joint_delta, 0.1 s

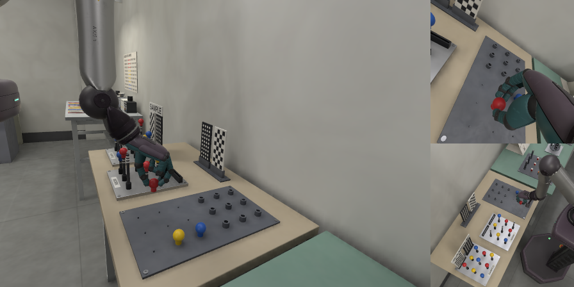R joints -11 53 -14 129 -10 -39 18, 447 -4 940, 0 0 -100, 100 -3 0, 20, tips 15 31 124, 24 65 126, 6 66 125, -10 43 56, -22 42 51. Torso joints 864. Base. Camera 369 -553 1208, 40 87 -27, 91 -40 8

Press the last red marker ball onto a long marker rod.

R414451516496544559478485t502524491i498486496m500487495r500499500l500500500 B500500500
